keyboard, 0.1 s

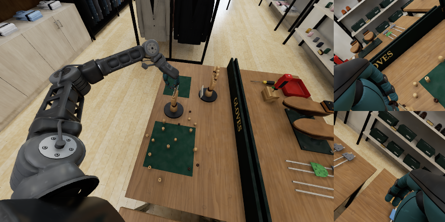R 485 399 -280, 0 100 1, 100 0 -6, 56, tips 15 11 124, 24 82 125, 6 82 125, -10 41 66. L 24 504 508, 4 100 -1, -95 4 32, 6, tips 17 -35 125, 24 -57 126, 6 -56 125, -10 -43 56. Base. Head 53 56. Camera 1522, 0 83 56, 100 0 0

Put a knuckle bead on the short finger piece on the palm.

L> d2 f3 s1 x6
